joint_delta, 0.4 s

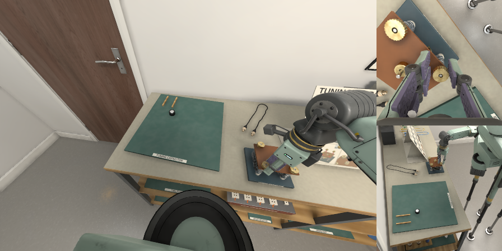R joints 117 107 -69 131 -63 93 -29, 450 -234 98, 1 0 -100, -74 67 0, 28. Torso joints 586. Base. Camera 234 12 494, 67 10 -74, 15 -99 0

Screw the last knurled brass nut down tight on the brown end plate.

R482509500506506492524499 B500500500
